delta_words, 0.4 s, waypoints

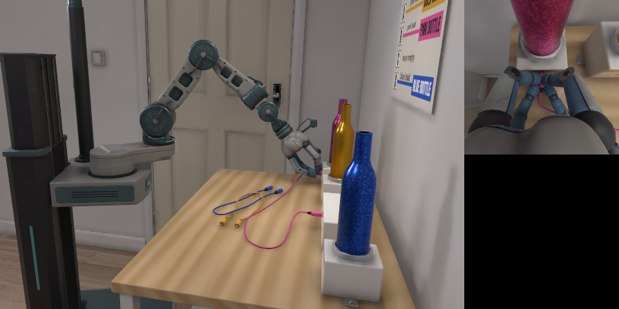R 295 361 1233, 65 75 -15, -68 47 -57, 13, tips 0 -13 154, 9 0 152, 0 18 156, -18 0 157. Base. Camera 409, 0 24 97, 100 -2 0

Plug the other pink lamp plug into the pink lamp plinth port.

R right 0 close 13t500508495i488500492m500478487r523500487 B500500500
